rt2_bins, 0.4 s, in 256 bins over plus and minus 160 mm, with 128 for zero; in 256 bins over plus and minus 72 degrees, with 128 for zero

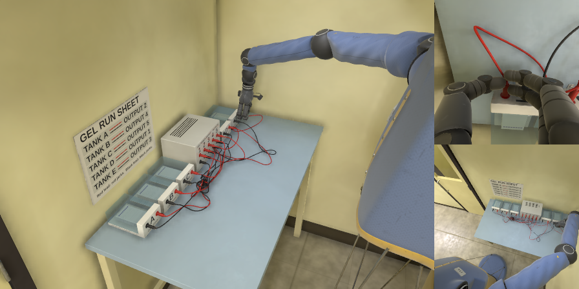R 899 -721 40, 8 1 -100, -13 99 0, 0, tips 0 -13 158, 15 4 160, -15 12 160. Base. Camera 136 843 1016, 43 -71 -55, -86 -51 -2

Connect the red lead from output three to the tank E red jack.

0 125 128 128 128 128 128 255 128 128 128 128 128 128 128 128 128 128 128 128
